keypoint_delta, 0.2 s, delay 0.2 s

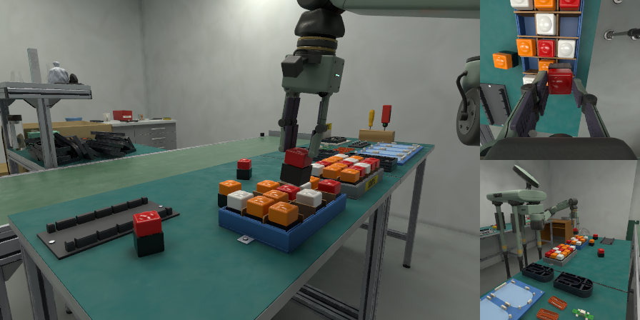R 110 73 484, -9 99 8, 77 12 -63, 38. Base. Camera 241, 0 21 98, 100 0 0

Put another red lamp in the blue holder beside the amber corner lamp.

R504540491530505478471496525 B500500500
